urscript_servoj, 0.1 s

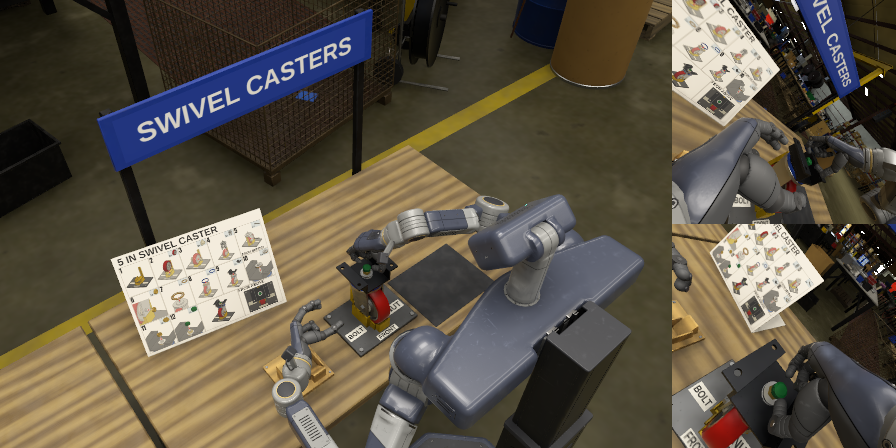R joints 19 73 -70 105 46 -93 53, 471 6 209, 0 0 -100, 94 34 0, 18, tips 17 23 107, 17 70 108, 6 43 74, -10 40 66, -22 39 59. L joints 107 61 -108 108 149 -44 -1, 400 200 234, 2 -100 0, -100 -2 10, 70, tips 15 -4 125, 24 -89 126, 7 -89 125, -10 -40 66, -21 -39 59. Torso joints 571. Base. Camera -310 731 1472, 55 -43 -72, -63 -78 -1
servoj([0.3331, 1.2654, -1.2209, 1.8403, 0.7969, -1.6164, 0.9271]) # right
rq_move(207) # right
set_thumb([0.017, 0.023, 0.107]) # right
set_index([0.017, 0.070, 0.108]) # right
set_middle([0.006, 0.043, 0.074]) # right
set_ring([-0.010, 0.040, 0.066]) # right
set_little([-0.022, 0.039, 0.059]) # right
servoj([1.8652, 1.0726, -1.8833, 1.8848, 2.6021, -0.7746, -0.0221]) # left
rq_move(70) # left
set_thumb([0.015, -0.004, 0.125]) # left
set_index([0.024, -0.089, 0.126]) # left
set_middle([0.007, -0.089, 0.125]) # left
set_ring([-0.010, -0.040, 0.066]) # left
set_little([-0.021, -0.039, 0.059]) # left
set_torso([0.571])
set_base([0.000, 0.000, 0.0000])

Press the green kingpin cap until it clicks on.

servoj([0.3293, 1.2731, -1.2114, 1.8348, 0.8043, -1.6219, 0.9232]) # right
rq_move(206) # right
set_thumb([0.017, 0.024, 0.107]) # right
set_ring([-0.010, 0.041, 0.065]) # right
set_little([-0.021, 0.040, 0.059]) # right
rq_move(69) # left
set_ring([-0.010, -0.041, 0.066]) # left
set_base([0.000, 0.000, 0.0001])
